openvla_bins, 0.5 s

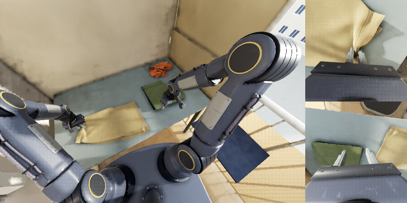R 91 19 725, -11 44 89, -78 51 -35, 60. L -495 181 774, 0 56 83, -88 39 -26, 12. Base. Camera 1541, 0 -56 -83

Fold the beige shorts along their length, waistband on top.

128 128 128 128 128 128 138 137 105 103 135 139 120 15 128 128 128
